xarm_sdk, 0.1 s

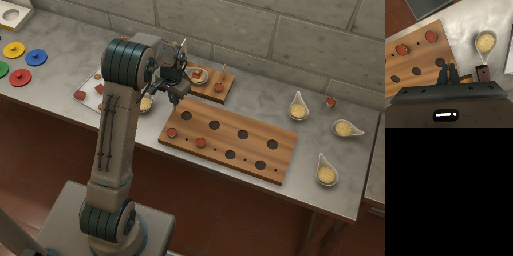R 550 21 116, 1 0 -100, 33 94 0, 7. Base. Camera -218 -333 1279, 50 19 -85, 33 -94 -1
arm.set_servo_cartesian([550.4, 20.8, 115.8, 179.9, 0.8, 160.7])
arm.set_gripper_position(51)
base.move(0.0, 0.0, 0.0)

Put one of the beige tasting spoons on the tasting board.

arm.set_servo_cartesian([523.3, -2.6, 114.7, 179.9, 0.8, 136.7])
arm.set_gripper_position(40)
